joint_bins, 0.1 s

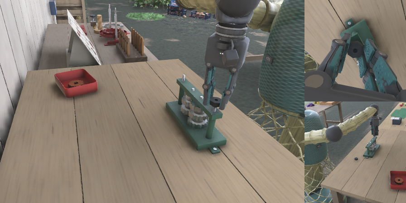R joints 103 -14 96 80 -78 -95 -145, 550 416 146, 0 0 -100, 86 -50 0, 27. Torso joints 519. Base. Camera 742 909 418, -6 -86 -50, -100 4 4

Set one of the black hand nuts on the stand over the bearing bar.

128 128 127 128 128 129 128 1 128 128 128 128
